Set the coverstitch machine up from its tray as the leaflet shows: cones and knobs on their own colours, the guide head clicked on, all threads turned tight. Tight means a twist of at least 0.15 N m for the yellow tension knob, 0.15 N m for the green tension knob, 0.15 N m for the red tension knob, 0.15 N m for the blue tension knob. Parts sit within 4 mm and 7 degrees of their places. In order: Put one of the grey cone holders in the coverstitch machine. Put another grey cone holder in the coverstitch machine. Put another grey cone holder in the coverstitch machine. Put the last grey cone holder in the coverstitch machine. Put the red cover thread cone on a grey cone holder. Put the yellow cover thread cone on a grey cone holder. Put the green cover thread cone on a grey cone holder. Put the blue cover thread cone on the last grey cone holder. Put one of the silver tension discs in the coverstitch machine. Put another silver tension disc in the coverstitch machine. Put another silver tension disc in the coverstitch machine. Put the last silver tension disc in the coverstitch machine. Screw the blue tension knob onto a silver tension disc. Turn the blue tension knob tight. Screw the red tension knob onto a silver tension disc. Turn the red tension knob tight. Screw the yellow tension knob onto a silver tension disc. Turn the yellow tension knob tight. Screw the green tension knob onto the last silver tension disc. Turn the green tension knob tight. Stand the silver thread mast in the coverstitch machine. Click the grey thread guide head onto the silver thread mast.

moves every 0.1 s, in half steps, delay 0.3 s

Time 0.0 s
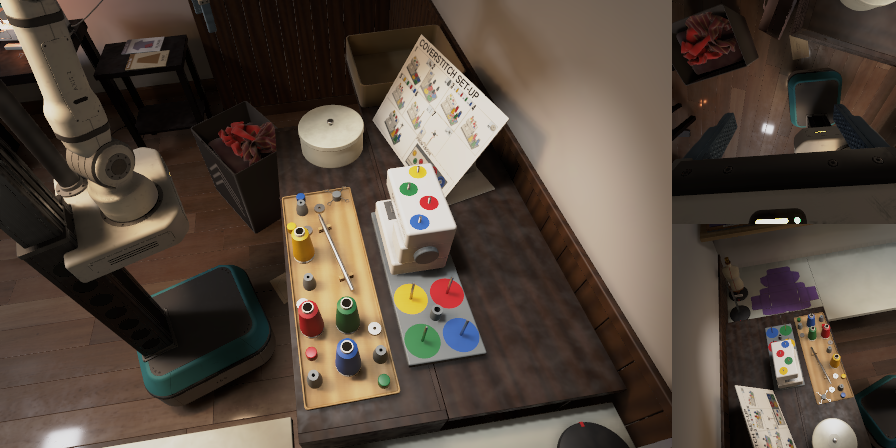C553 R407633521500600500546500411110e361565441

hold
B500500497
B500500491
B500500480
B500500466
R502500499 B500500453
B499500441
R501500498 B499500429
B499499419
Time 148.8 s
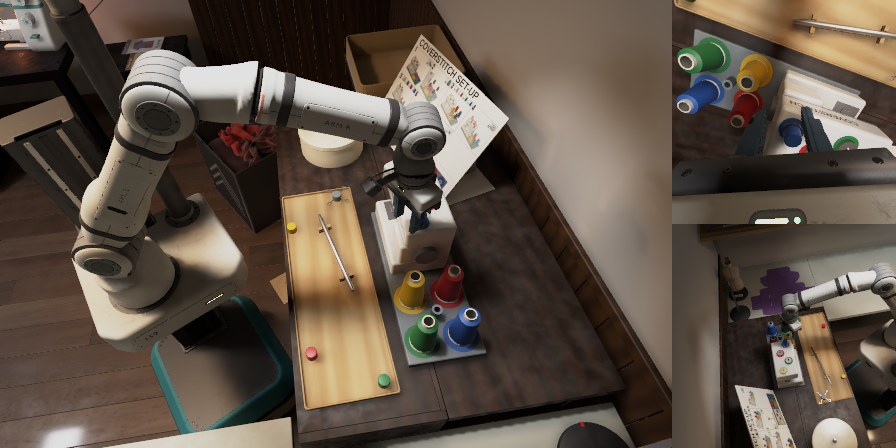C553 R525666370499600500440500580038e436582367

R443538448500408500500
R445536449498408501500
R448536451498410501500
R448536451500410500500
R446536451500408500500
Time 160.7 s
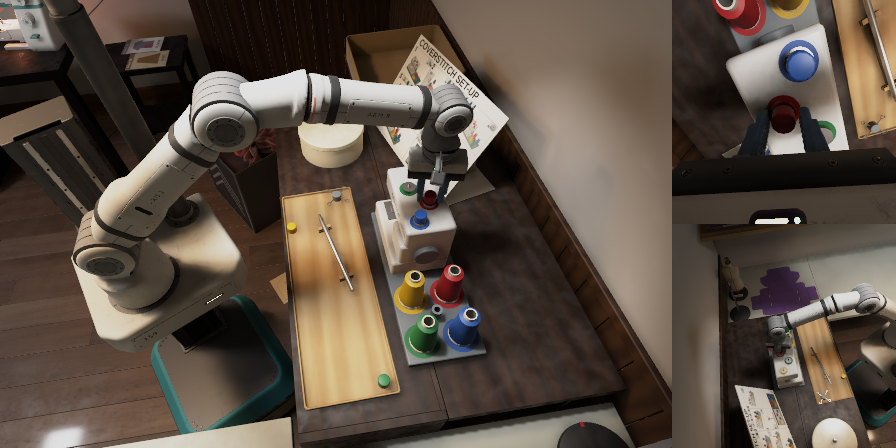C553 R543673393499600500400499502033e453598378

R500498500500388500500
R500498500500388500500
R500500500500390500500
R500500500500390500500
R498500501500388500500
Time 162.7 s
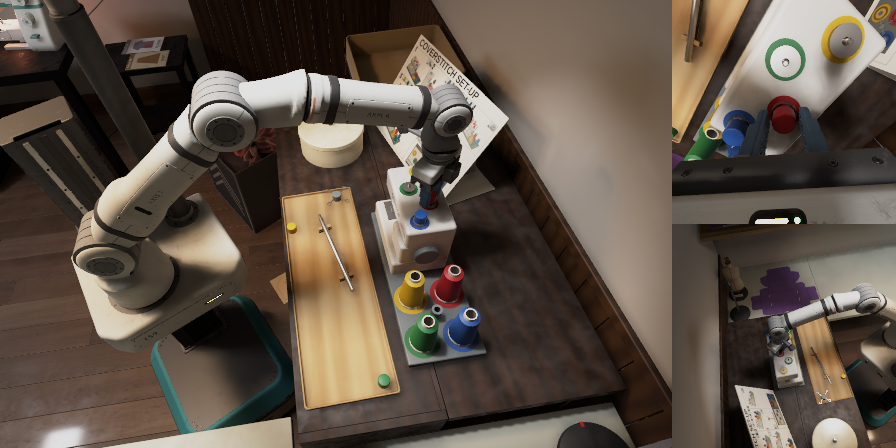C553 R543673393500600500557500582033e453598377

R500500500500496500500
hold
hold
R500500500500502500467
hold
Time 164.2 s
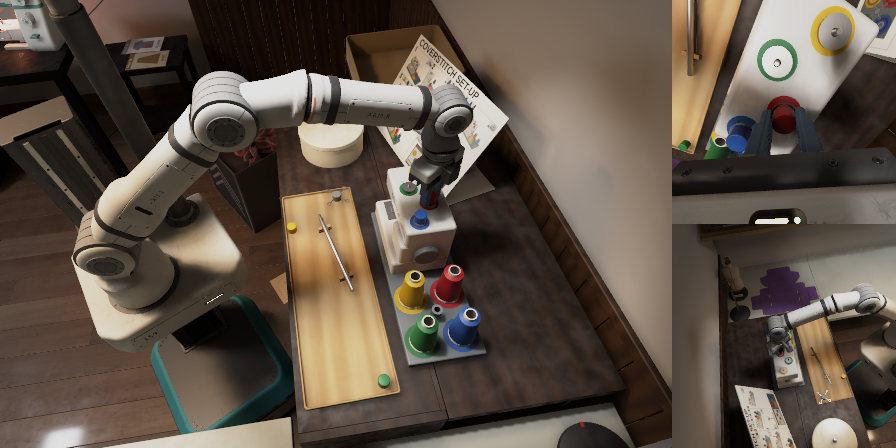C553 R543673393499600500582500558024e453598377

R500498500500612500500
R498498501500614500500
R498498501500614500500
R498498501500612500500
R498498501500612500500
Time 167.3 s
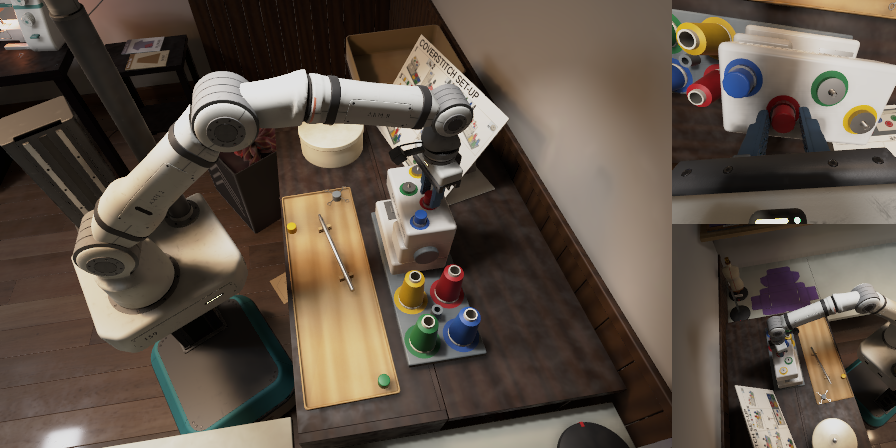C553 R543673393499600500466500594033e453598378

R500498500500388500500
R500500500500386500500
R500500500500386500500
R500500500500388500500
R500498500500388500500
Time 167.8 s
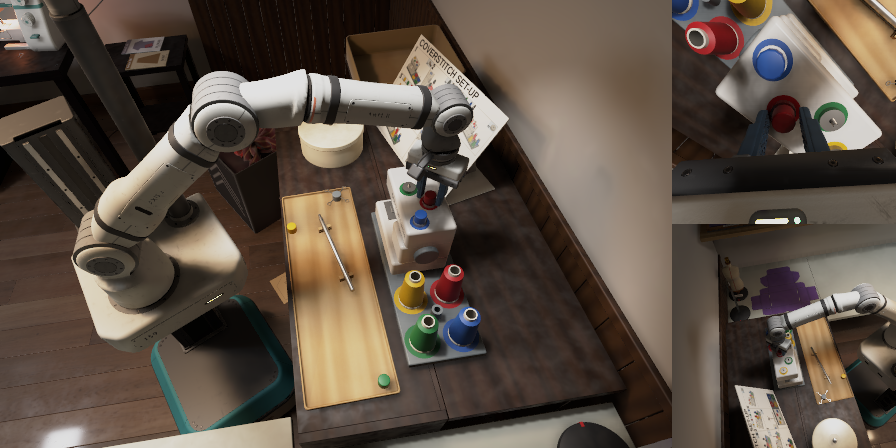C553 R543673393500600500411500546033e453598378

R498498501500388500500
R498500501500386500500
R500500500500386500500
R500500500500388500500
R500500500500388500500
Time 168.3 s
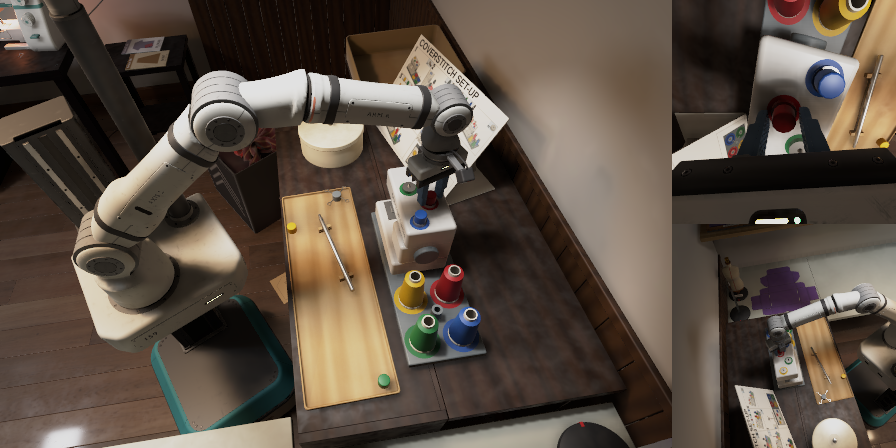C553 R543673393500600500415500447033e453598377

R500500500500386500500
R500500500500386500500
R500500500498388501500
R500498500498388501500
R500498500500386500500
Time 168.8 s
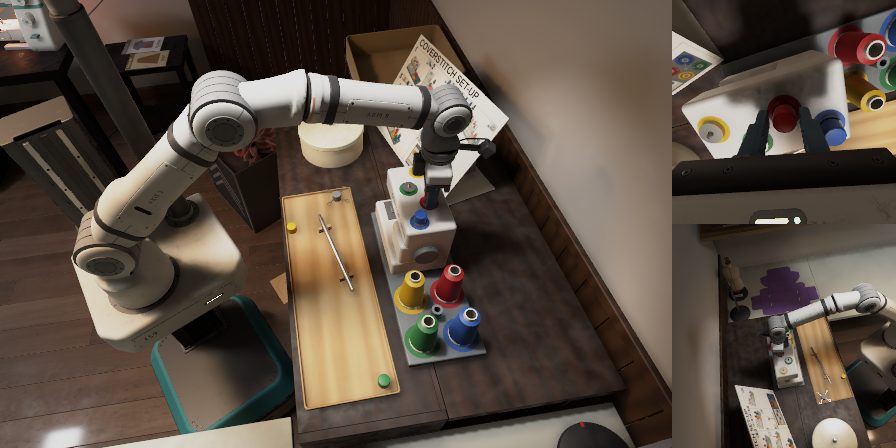C553 R543673393500600500503500400033e453598377

R500500500500386500500
R500500500500388500500
R498500501500388500500
R500500500500386500500
R500498500500386500500
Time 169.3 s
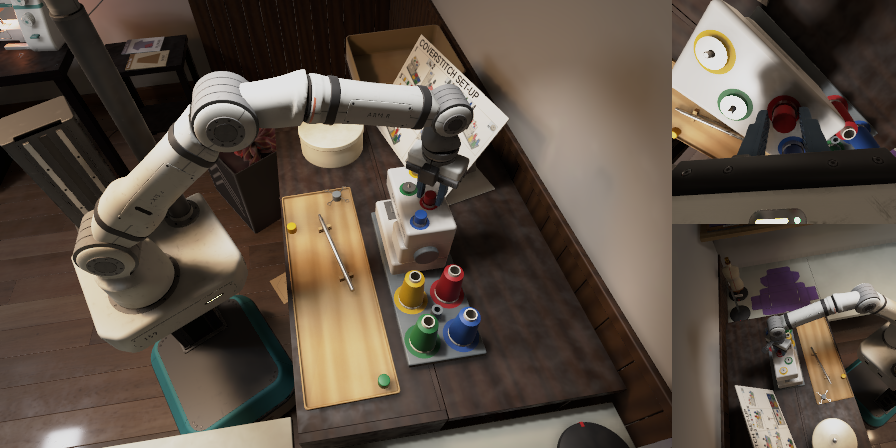C553 R543673393500600500588500452033e453598377

R500500500500388500500
R500500500500388500500
R500500500500386500500
R500500500500386500500
R500500500500396500500
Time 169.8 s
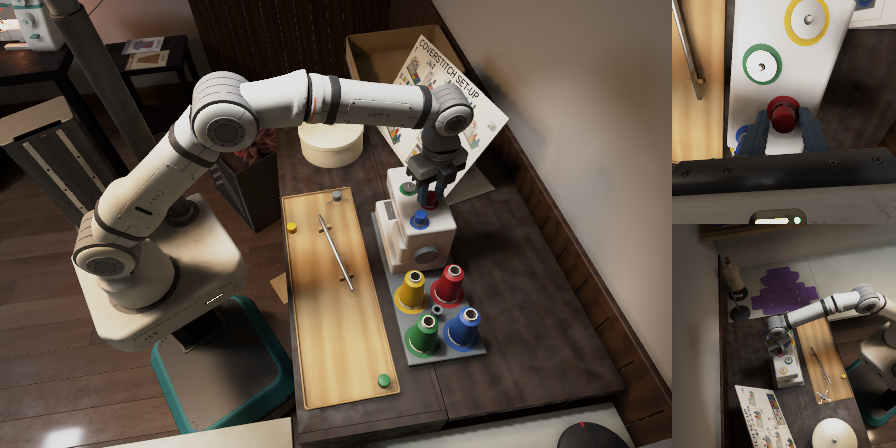C553 R543673393499600500586501552033e453598378

R500498500500434500500
hold
R500500500500496500500
hold
hold
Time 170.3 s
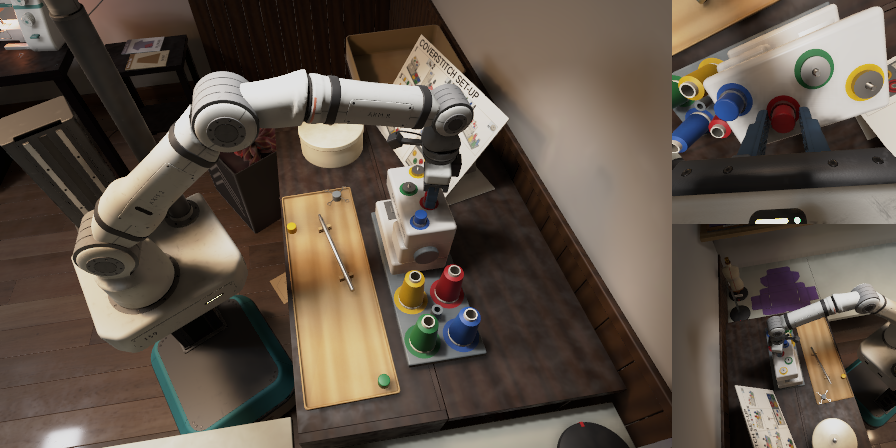C553 R543673393499600499512501599033e453598378

R498500501502502499467
hold
R499498498500502500500
R500498500500510500500
R500498500500546500500
R500498500500584500500
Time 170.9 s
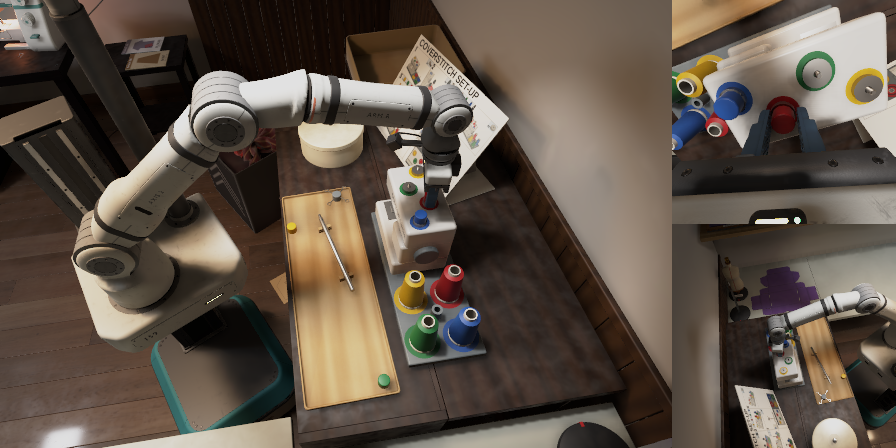C553 R542673393500600500511500599025e453598377

R500498500500606500500
R500498500500612500500
R500498500500614500500
R500498500500612500500
R500498500500612500500
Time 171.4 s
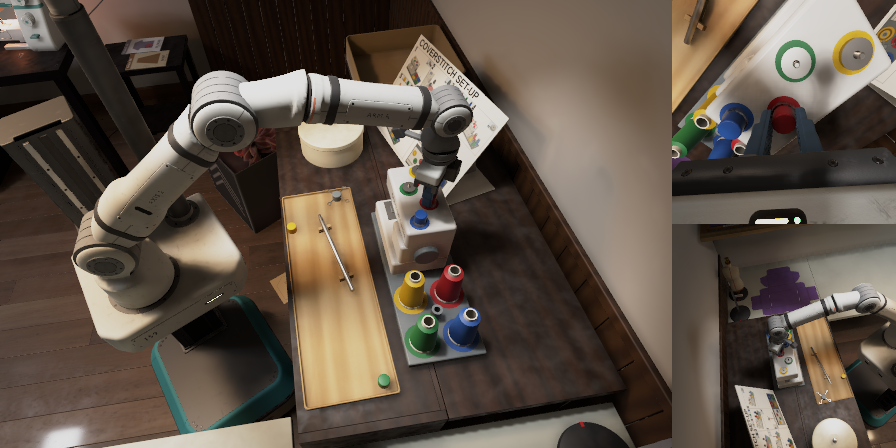C553 R543673393500600500559500580024e453598377

R500498500500614500500
R499498498500614500500
R498498499500612500500
R498498499500612500500
R498498499501614502500
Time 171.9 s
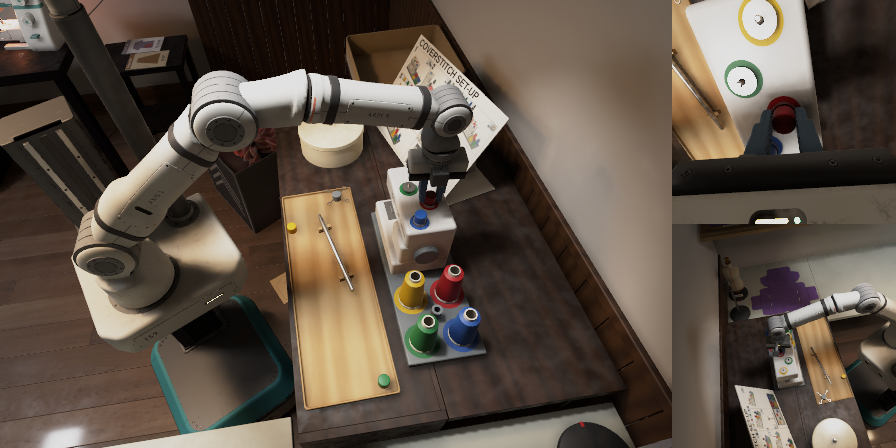C553 R543673393500600500599500489024e453598377

R498498499500614500500
R498498501500612500500
R498498501500612500500
R498498501500614500500
R496498501500614500500
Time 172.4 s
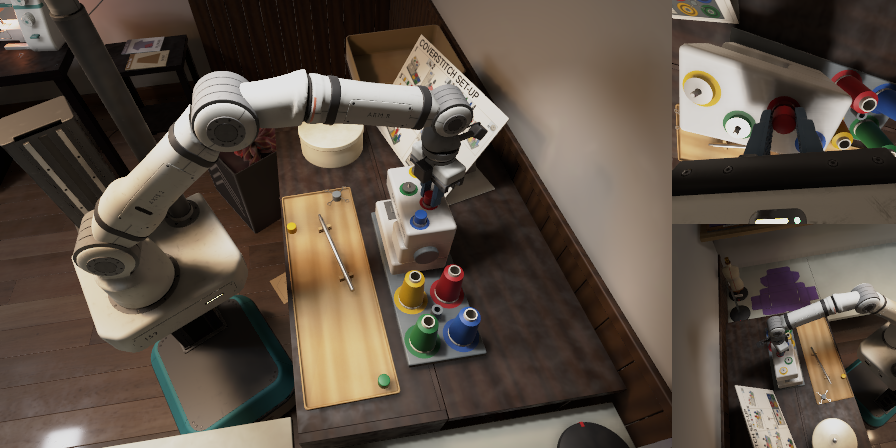C553 R543673393500600500541500409024e453598378

R496498501502612499500
R496498501502612499500
R497498503500614500500
R499498502500614500500
R499498502502612499500
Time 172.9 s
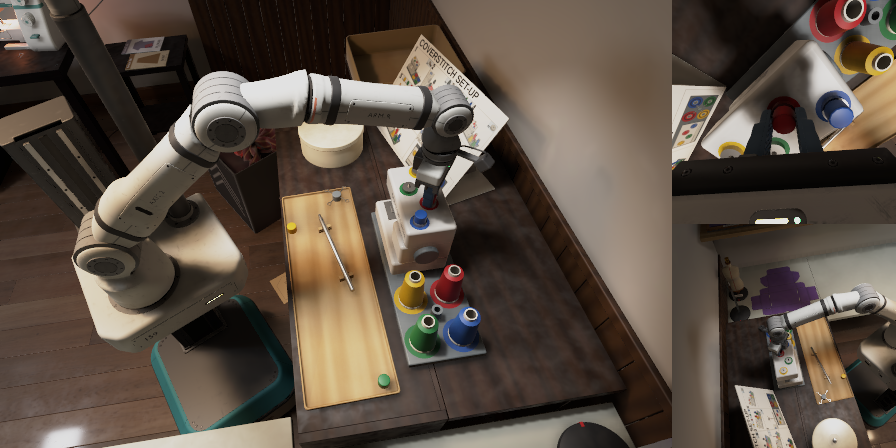C553 R543673392500600499442499418024e453598377

R499498502500612500500
R499498502500614500500
R499496502499614498500
R499496502500612500500
R499496502500612500500
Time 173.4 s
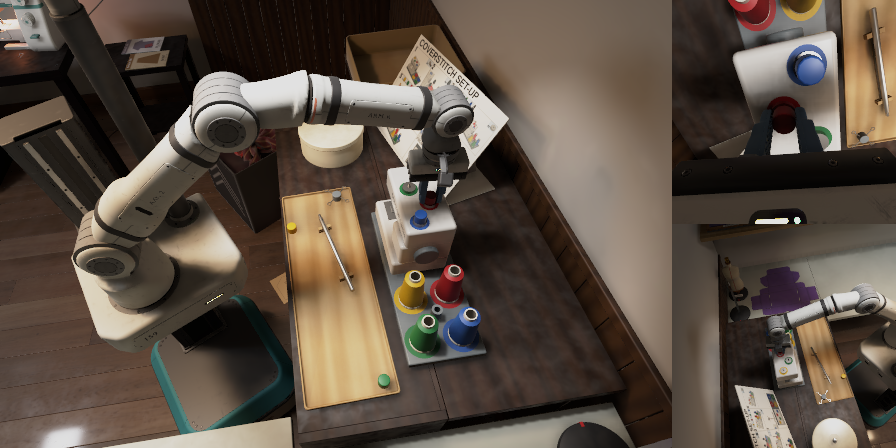C553 R543674392499600500400499509024e453598377

R501496502500606500500
R501496502500568500500
hold
R501496502500504500500
hold
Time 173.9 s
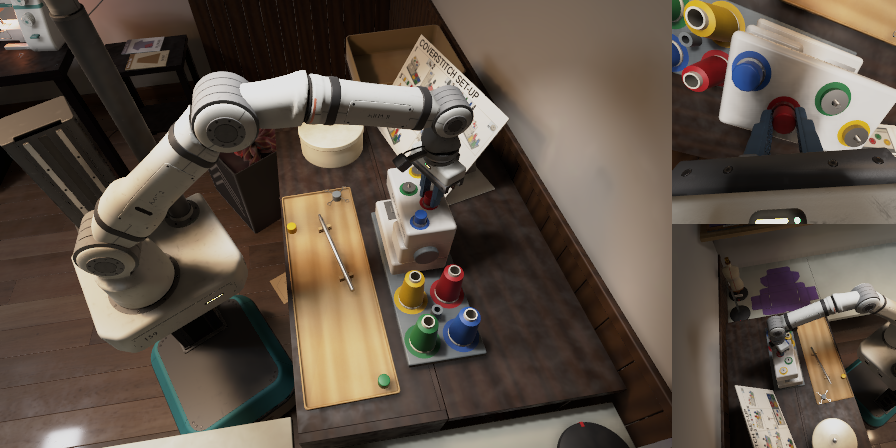C553 R542674392499600500455500590024e453598377

hold
R501496502500498500510
R501496502500496500508
hold
R500498500500490500500
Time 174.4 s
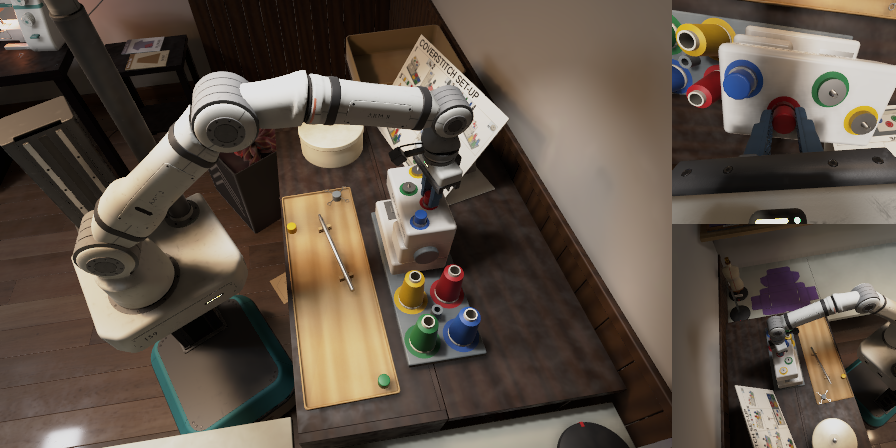C553 R542674392499600500466500594024e453598377

R499502498500460500500
R499502498500428500500
R500500500500410500500
R500498500500404500500
R500500500500404500500
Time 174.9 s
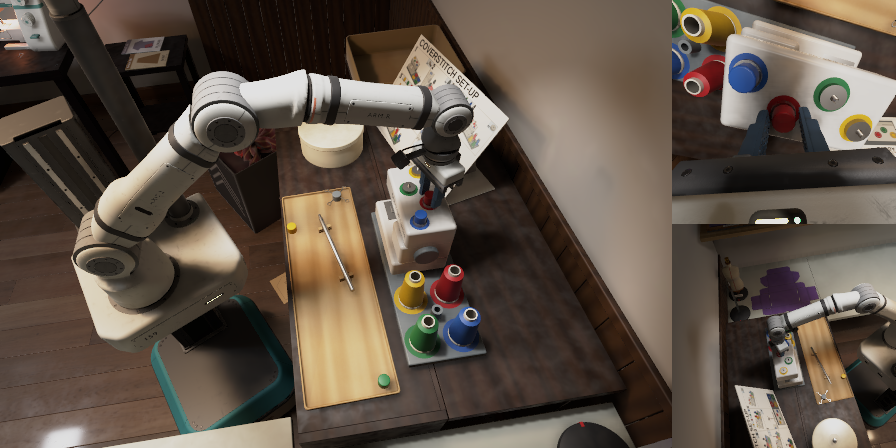C553 R543673393499600500448500585032e453598377

R500500500500404500500
R498500501500404500500
R500500500500402500500
R500498500500402500500
R500498500500410500500
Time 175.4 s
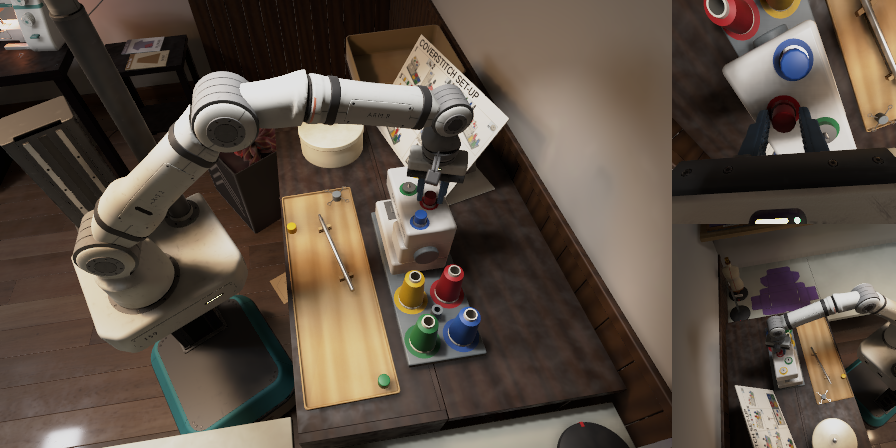C553 R543673393499600500401499514032e453598377

R500500500500444500500
R500500500500480500500
hold
R500500500500500500500
hold
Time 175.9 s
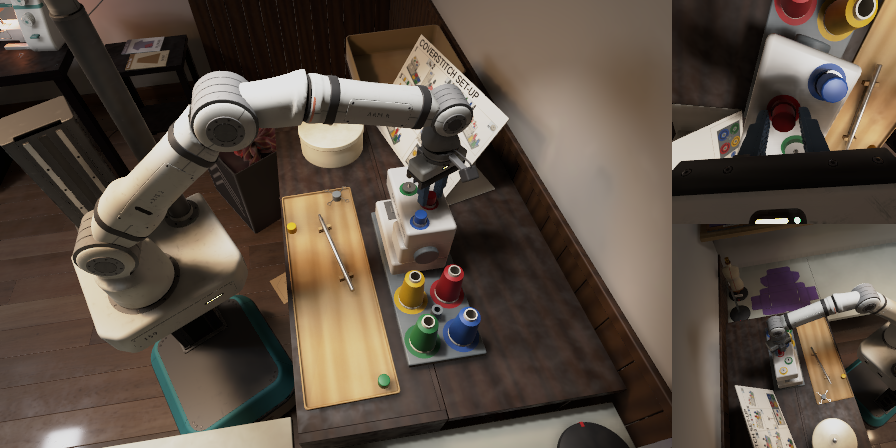C553 R543673393500600500415499447032e453598378

R498500501500500500467
hold
R500498500500502500500
hold
R500498500500508500500
R500498500500534500500
R500498500500560500500
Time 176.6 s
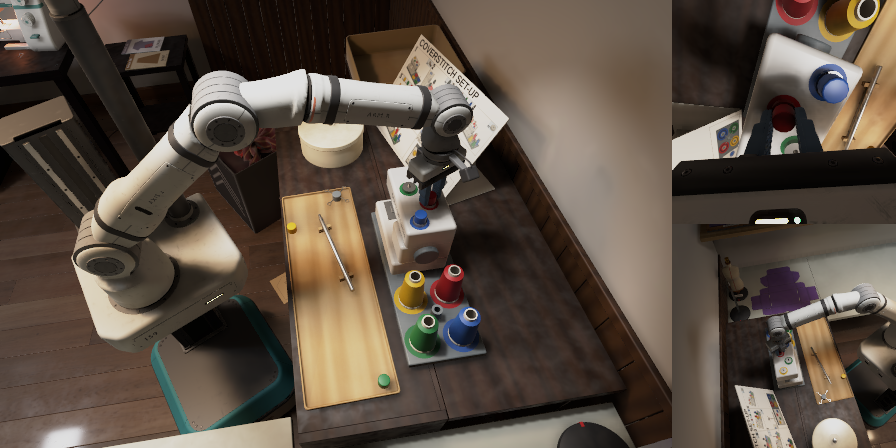C553 R543673393500600500415500447024e453598378

R500498500500574500500
R500498500500578500500
R500498500500580500500
R500498500500580500500
R498498501500580500500
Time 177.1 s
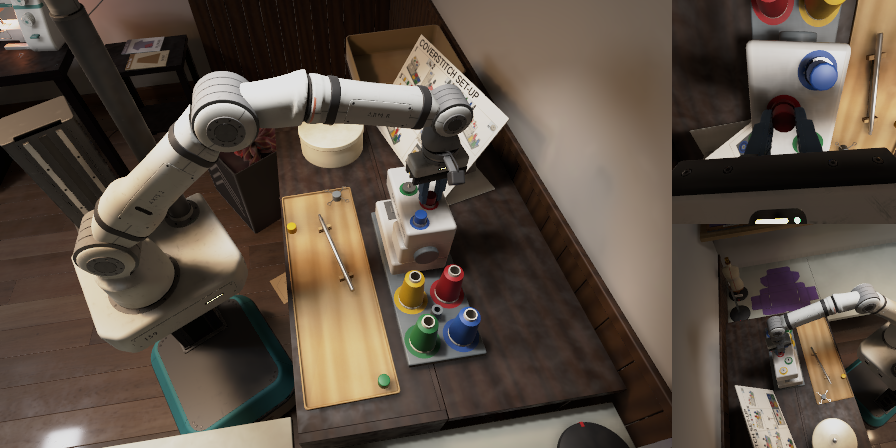C553 R543673393500600500402500482024e453598378

R498498501500580500500
R498498501500580500500
R498498501500580500500
R498498501500582500500
R498498501500576500500
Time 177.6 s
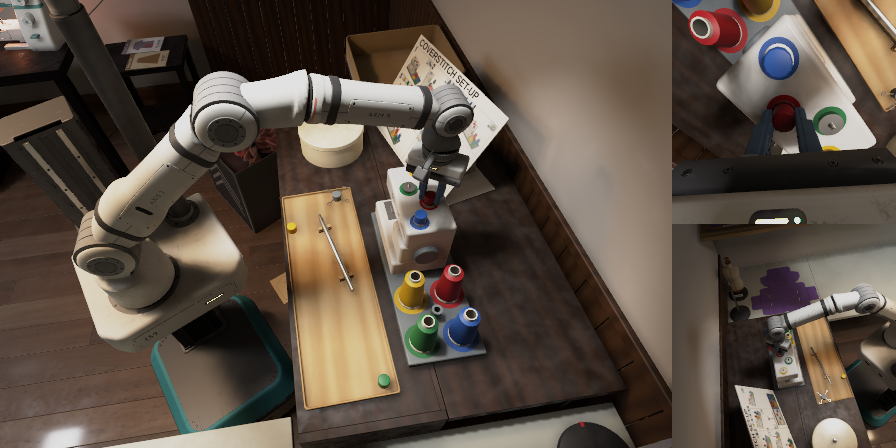C553 R543673393499600500415500553024e453598378

R498498501500550500500
hold
R498498501
R498498501500504500500
R498494501500504500514
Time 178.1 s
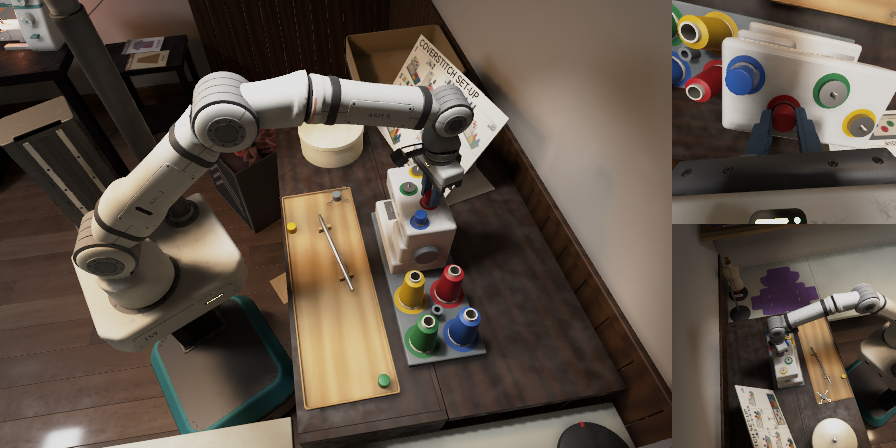C553 R543673393500600500462500593024e453598377

R494472502
R488446503500502500500
R469432507500490500500
R448458509500474500500
R429492513500454500500
R409514517500436500500
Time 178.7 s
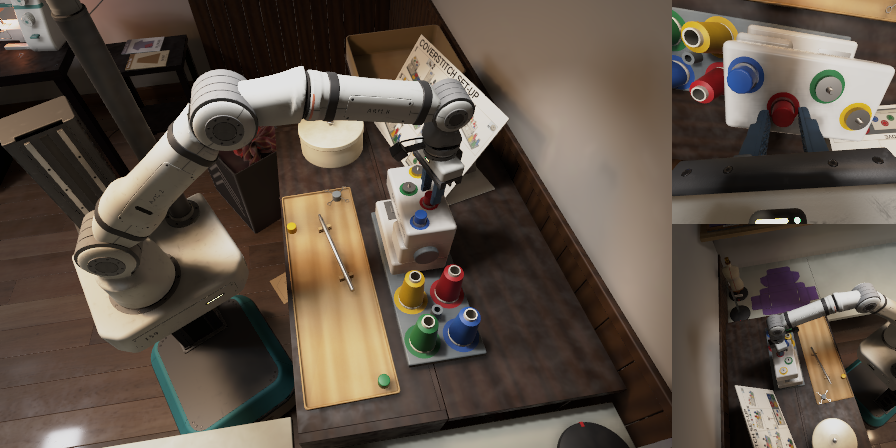C553 R542668393500600500464500593036e451597377

R400528521500420500500
R400534521501412502500
R406536520501410502500
R410534519500410500500
R413534517500408500500
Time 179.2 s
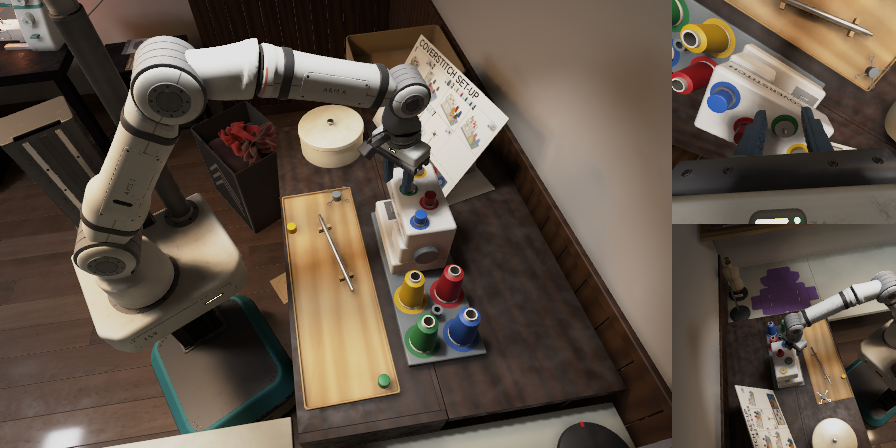C553 R522666397500600500425500567038e435582378

R413532517498408501500
R415532517501410502500
R415532517501410502500
R415532517500408500500
R415532517500408500500
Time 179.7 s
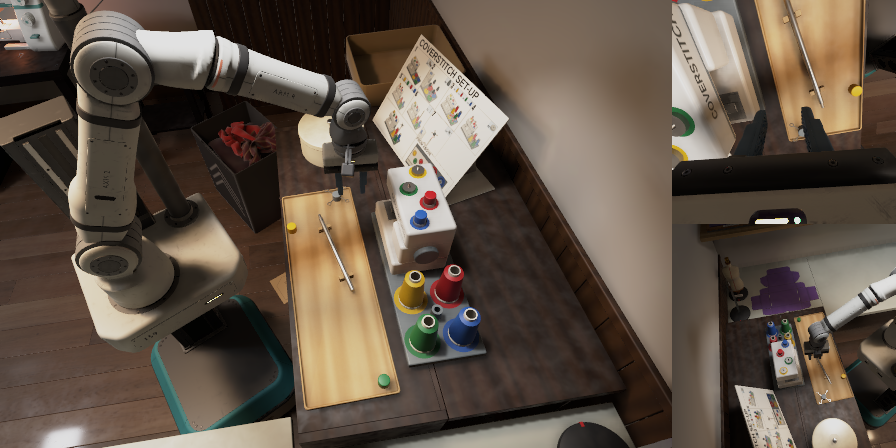C553 R498676403500600499401500488038e419574378

R411536518501410502500
R411544518501410502500
R420558518500414500500
R433572514500418500500
R455588509500428500500
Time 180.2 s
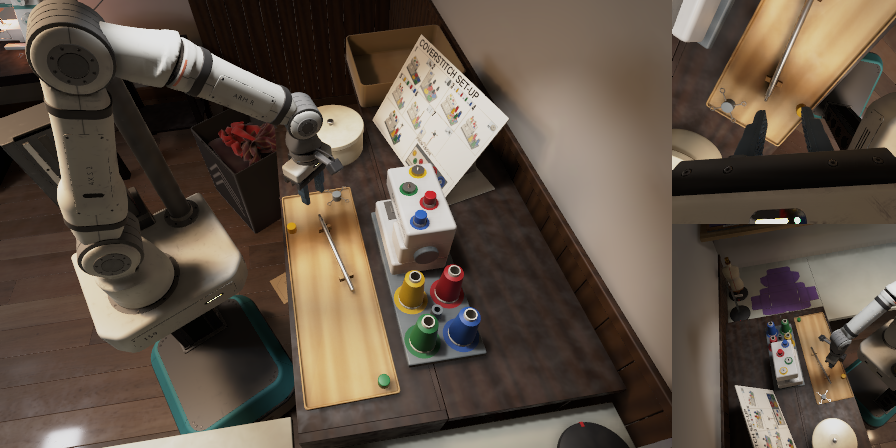C553 R475685408500600500442500418038e408569378

R475598505501440502500
R490586503501464502500
R498566501500488500500
R499534498
hold
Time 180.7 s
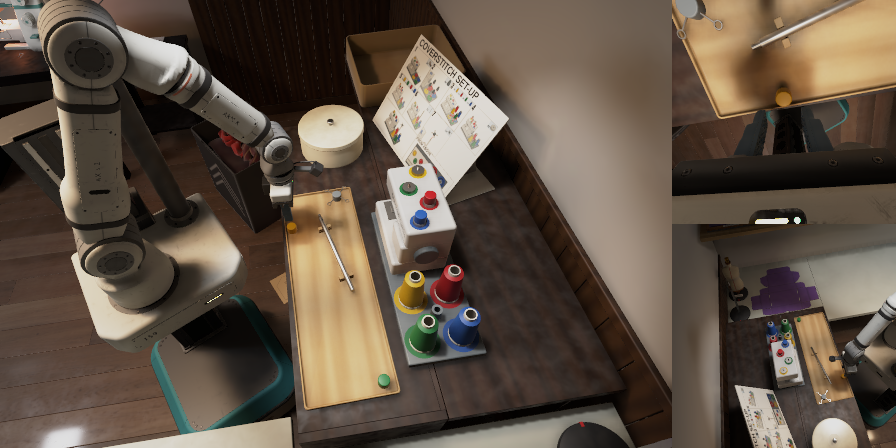C553 R459706411500600500509500400038e412572384

R500500500
hold
R500502500
R500510500
R500522500
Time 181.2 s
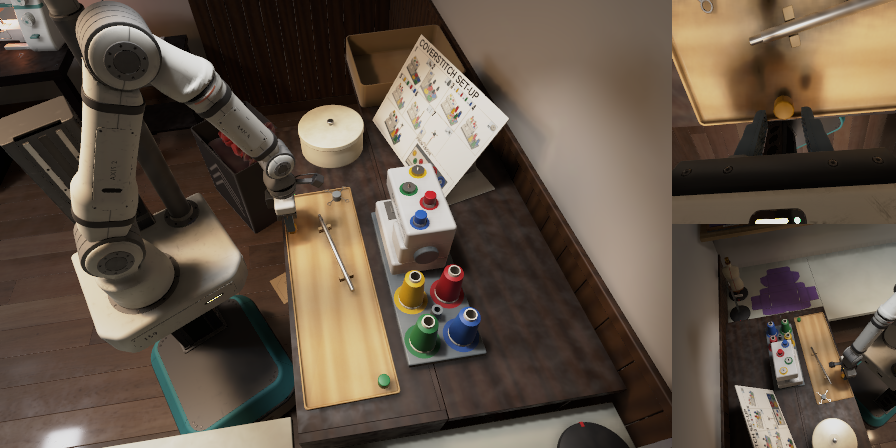C553 R459714411500600500515500401038e419575388

R500528500
R500528500
R500522500
R500514500
hold
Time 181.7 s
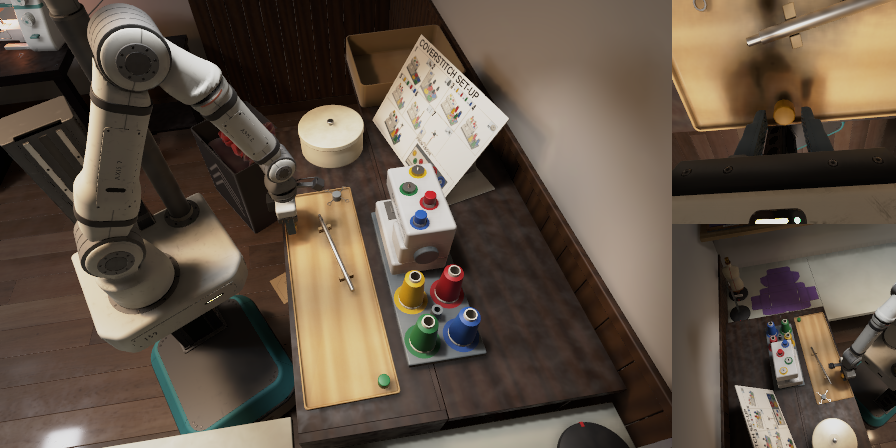C553 R459719411500600500514500401038e422577390

hold
hold
R500500500500500500462
hold
hold
hold
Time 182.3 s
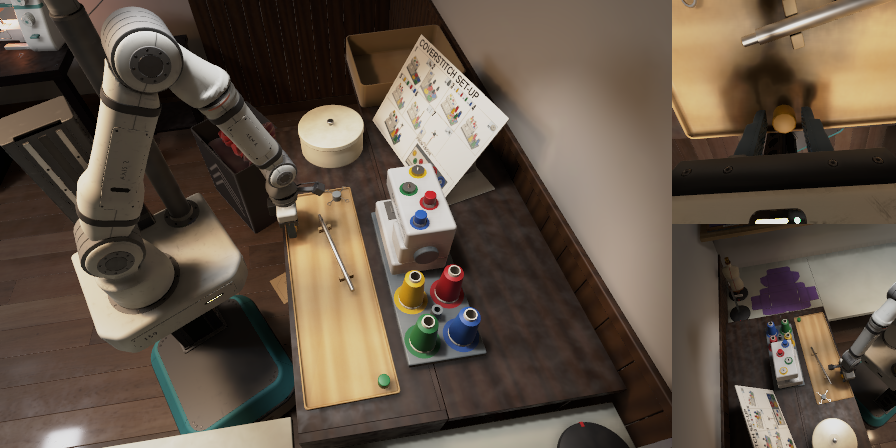C553 R459722411500600500514500401038e425579391

hold
hold
R500484500
R500460500
R506432500500492500500
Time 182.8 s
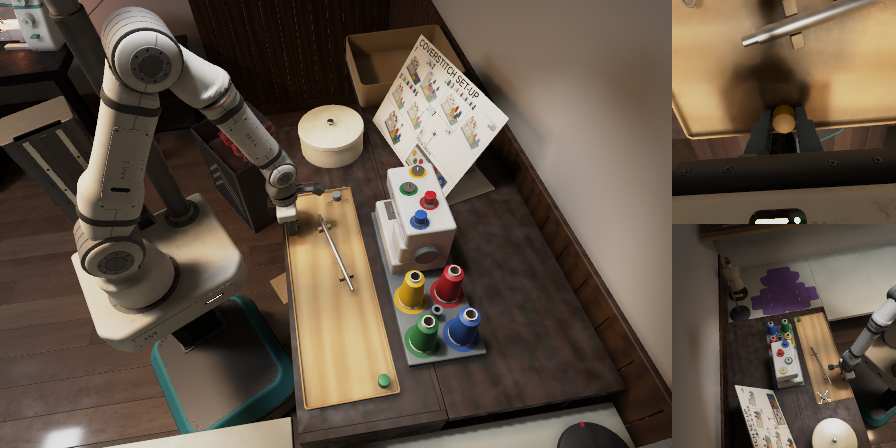C553 R459722411500600500514500401025e425579391

R517412501500476500500
R534408502500454500500
R551416504498434501500
R566428505498422501500
R573442506500418500500
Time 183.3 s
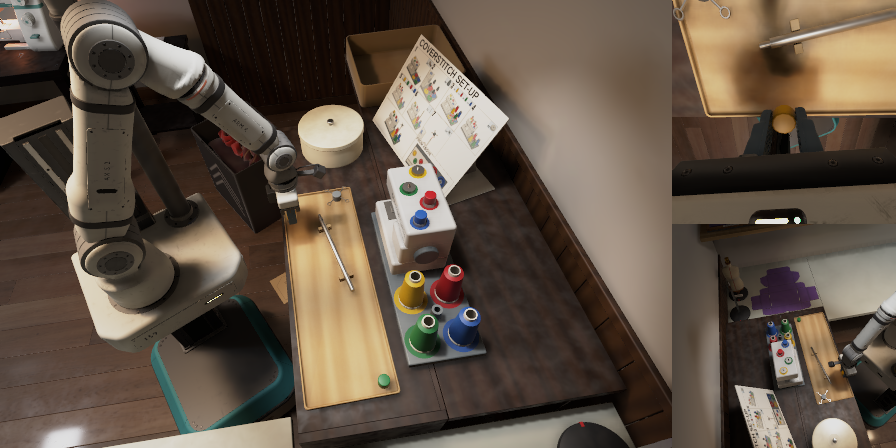C553 R462706411500600500526500404025e415573386

R575452507500414500500
R575456505500412500500
R573458506500414500500
R568460505499414498500
R569462507499412498500
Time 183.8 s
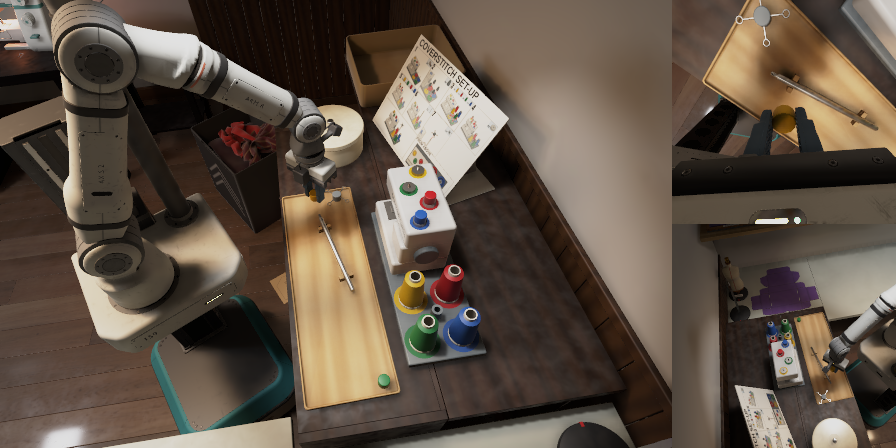C553 R480689412499600500585501447025e414572382

R569462507500412500500
R568462505500414500500
R568460505502414499500
R569458507502414499500
R571460506499414498500
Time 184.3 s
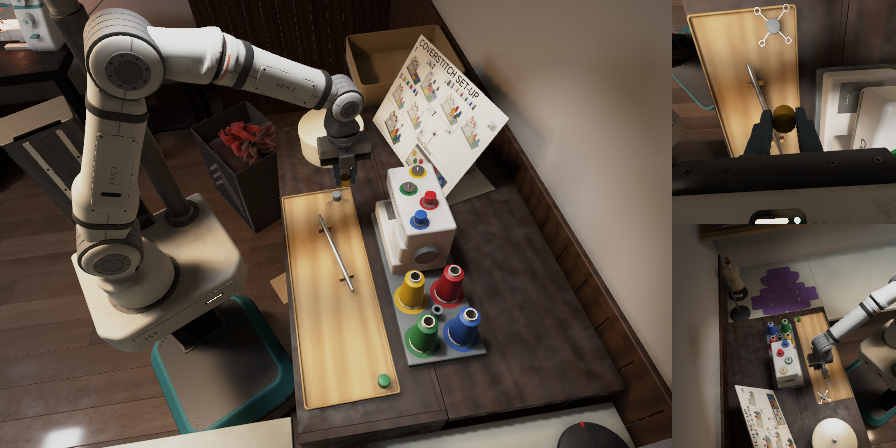C553 R498679414499600499597501524025e422576383

R575460505499412498500
R577456506500412500500
R581454507500416500500
R586458508500420500500
R581474505502434499500
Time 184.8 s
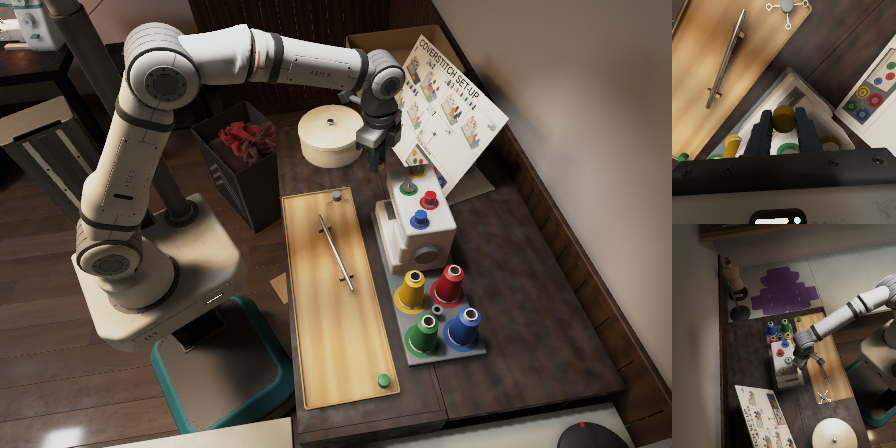C553 R518668415499600500551501586025e433582385

R568502505502452499500
R545526503499472498500
R522542504499488498500
R507538502
R502520499
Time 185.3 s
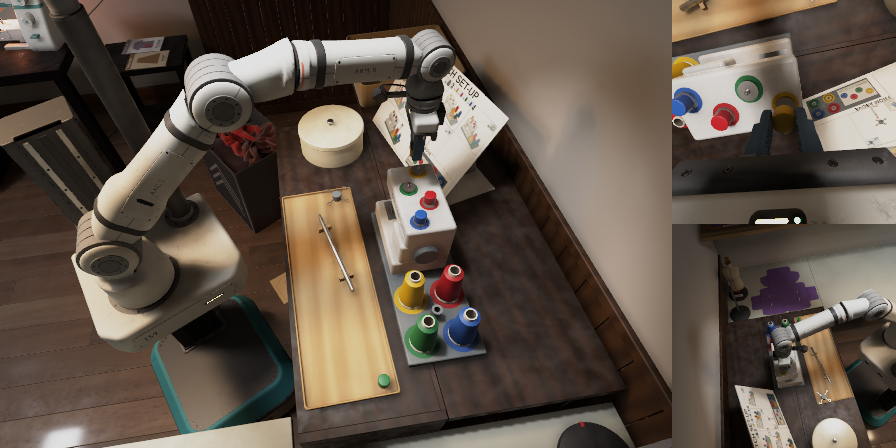C553 R538662416499600500494500600025e449597388

hold
hold
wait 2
R500506500
R498512501
R500516500
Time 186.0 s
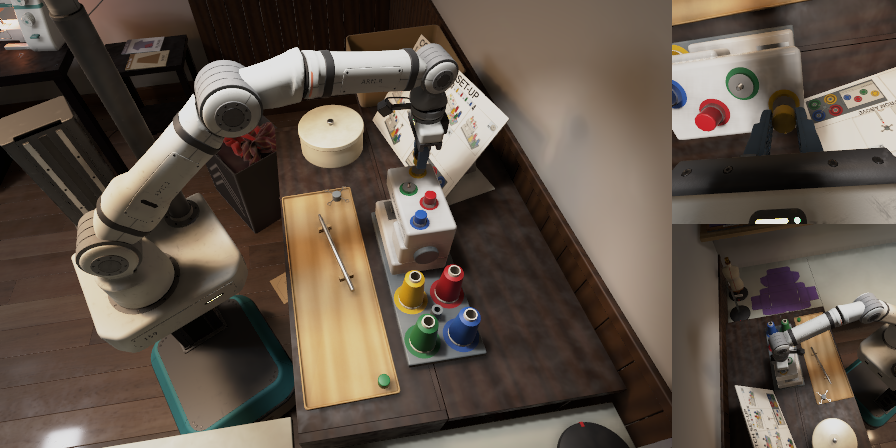C553 R540668416500600500491500600025e452600388

R500516500
R500516500
R500514500500508500500
R500508500500546500500
R500504500500588500500
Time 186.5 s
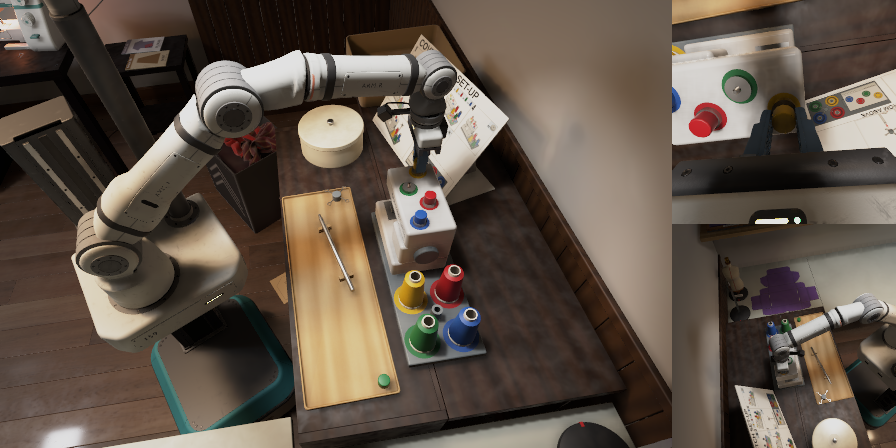C553 R540672416500600500491500600025e452600388

R500504500500608500500
R500504500500614500500
R500502500500614500500
R500502500500614500500
R500502500500614500500
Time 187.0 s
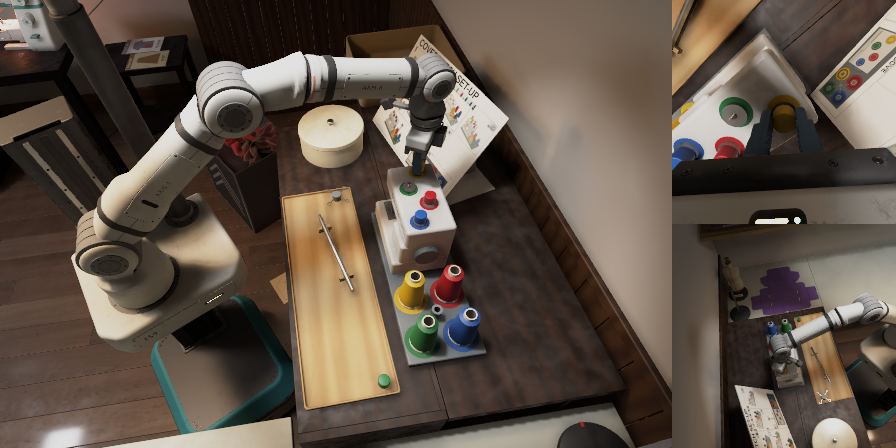C553 R540673416500600500552500585025e452601389

R500502500500614500500
R500502500500612500500
R500502500500612500500
R500502500500614500500
R500502500500614500500
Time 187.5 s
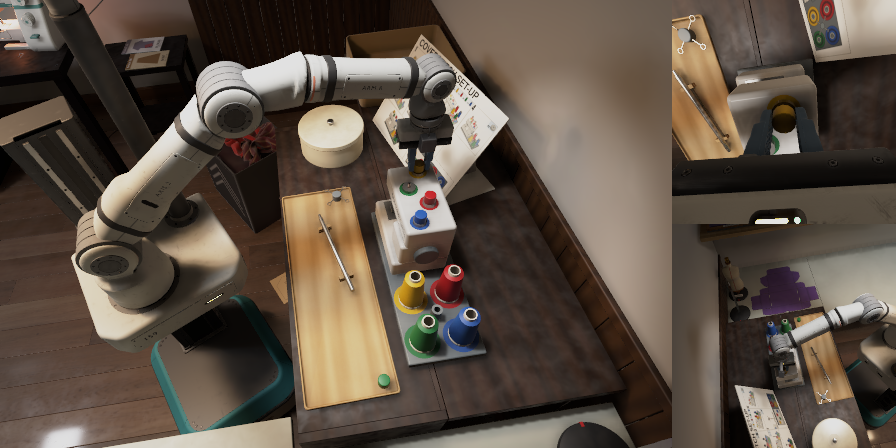C553 R540673416500600500600500498025e452601388

R500502500500614500500
R500502500500614500500
R500502500500612500500
R500502500500612500500
R500502500500614500500
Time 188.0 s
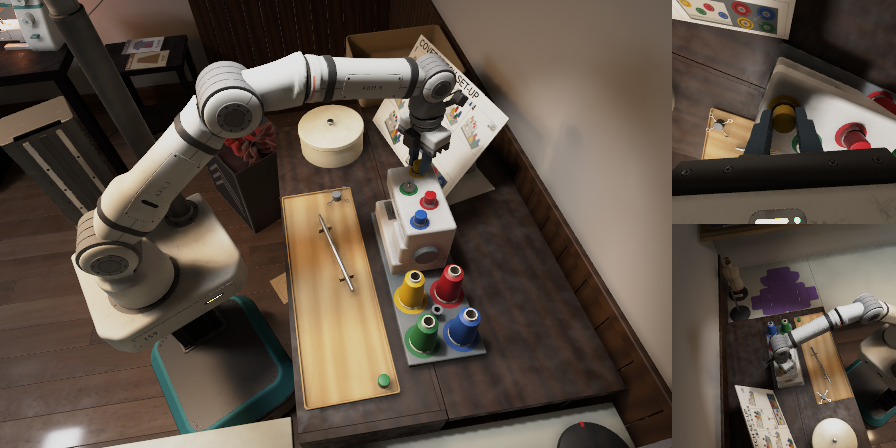C553 R540673416500600500549500413025e452601388

R500502500500614500500
R500502500500614500500
R500502500500614500500
R500502500500612500500
R500502500500612500500
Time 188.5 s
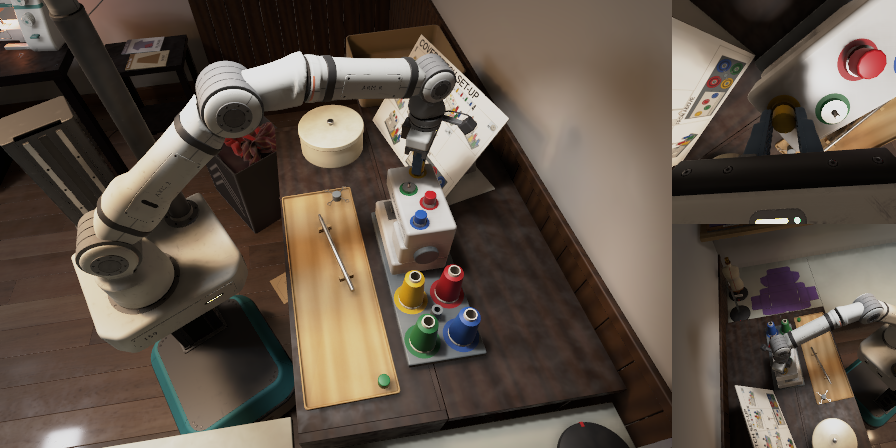C553 R540673416500600500449500414025e452601388

R500502500500614500500
R500502500500614500500
R500502500500614500500
R500502500500614500500
R500502500500614500500
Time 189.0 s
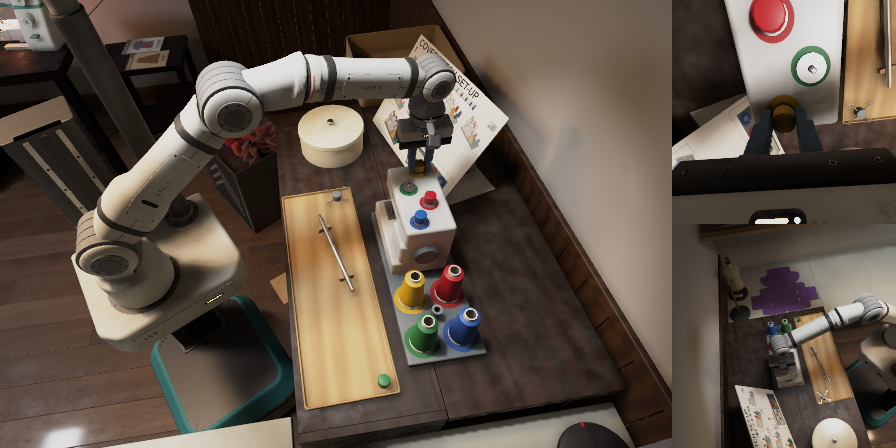C553 R540673416500600500400500500025e452601389

R500502500500606500500
R500502500500566500500
R500502500500524500500
hold
hold
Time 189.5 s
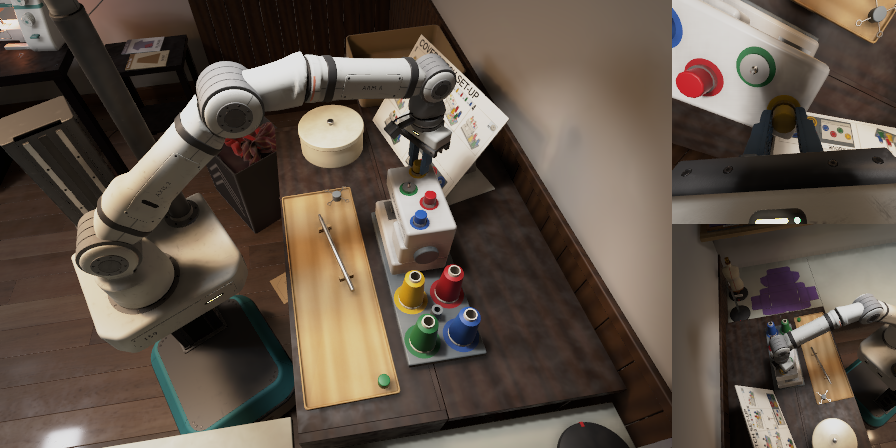C553 R540673416500600500445500583025e452601389

R500502500500498500510
R500502500500498500508
hold
R500500500500490500500
R500498500500454500500
R500498500500414500500
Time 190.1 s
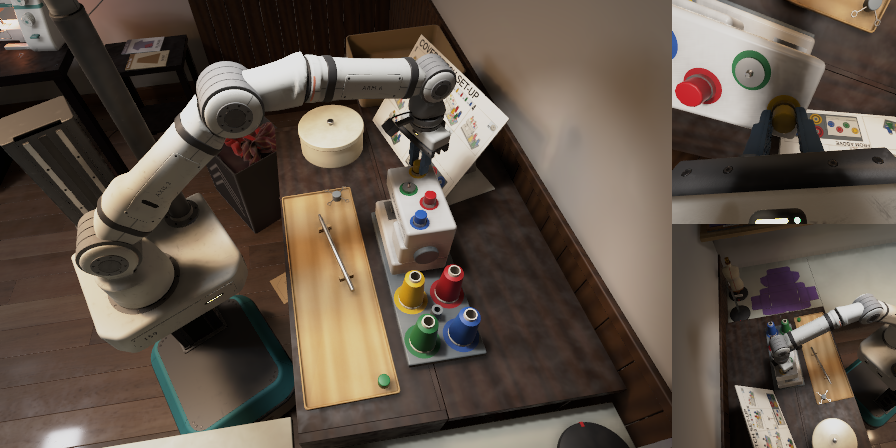C553 R539673416500600500448500586030e452601389

R500500500500394500500
R500500500500390500500
R500500500500388500500
R500500500500388500500
R500498500500388500500
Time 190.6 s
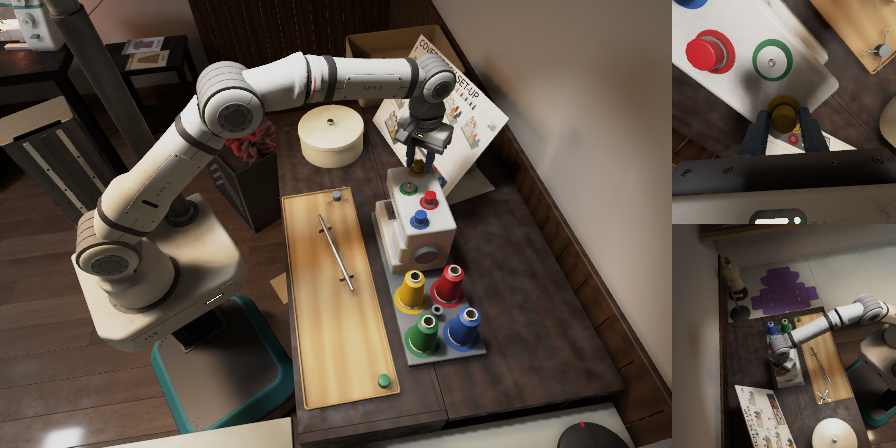C553 R540673416500600499412500548033e452601389

R500498500500388500500
R500500500501388502500
R498500501501388502500
R500500500500388500500
R500500500500388500500
